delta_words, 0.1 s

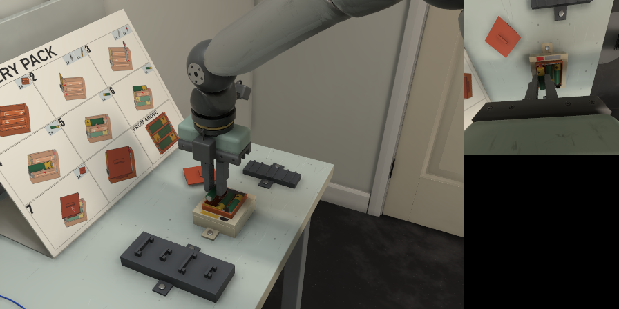R -30 525 668, 0 100 0, 90 0 -44, 13. Camera 1387, 0 57 82, 100 0 0

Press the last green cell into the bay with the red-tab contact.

R down 8 close 13
